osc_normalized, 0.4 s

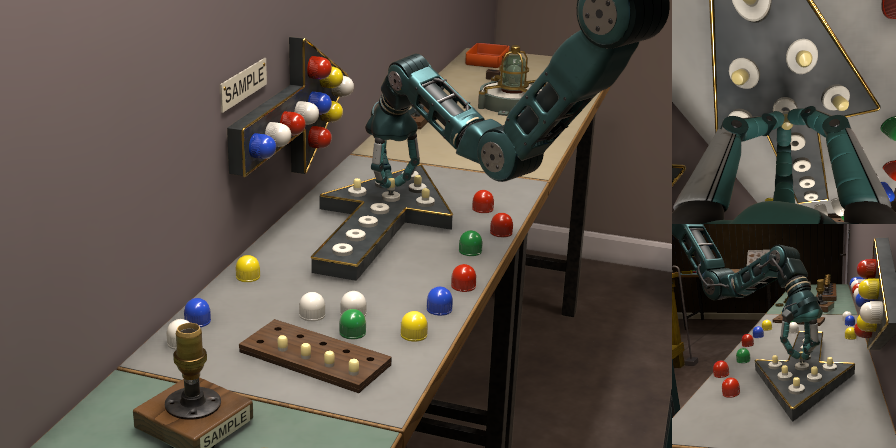R 509 -292 75, 0 0 -100, -67 74 0, 7, tips 0 -9 151, 12 7 151, -12 7 151. Base. Camera -32 1691 887, 29 -87 -41, -95 -31 0

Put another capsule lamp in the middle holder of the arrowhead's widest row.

[-0.001, 0.006, -0.106, 0.000, 0.000, 0.000, 0.58, 0.000, 0.000, 0.006, 0.000, 0.000, 0.000, 0.000, 0.000, 0.000, 0.000, 0.000, 0.000]
